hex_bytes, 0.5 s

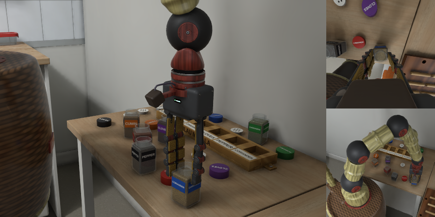R 49 340 652, 1 100 0, 67 0 -74, 45. Base. Camera 416, 0 31 95, 100 -1 0

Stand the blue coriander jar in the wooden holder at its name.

A357E75C57F9806856B1B800800800
